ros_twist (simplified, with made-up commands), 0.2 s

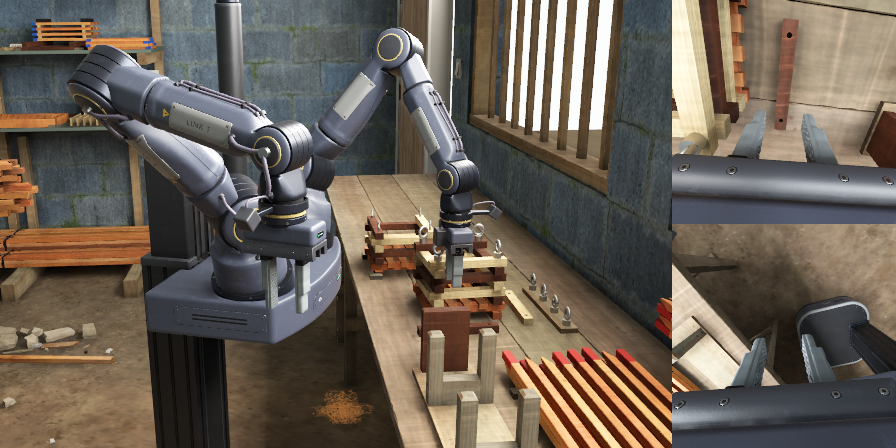R 240 -467 282, 0 0 -100, -99 16 0, 38. L 421 116 131, 0 0 -100, 37 -93 0, 38. Base. Camera 569 -1402 670, -25 93 -27, 97 26 -1

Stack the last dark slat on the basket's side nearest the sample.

right_twist: {linear: {x: 0.000, y: 0.000, z: 0.000}, angular: {x: 0.00, y: 0.00, z: 0.00}}
right_gripper: {position: 0.038}
left_twist: {linear: {x: 0.000, y: 0.001, z: -0.006}, angular: {x: 0.00, y: 0.00, z: 0.00}}
left_gripper: {position: 0.038}
cmd_vel: {linear: {x: 0.000, y: 0.000}, angular: {z: 0.00}}
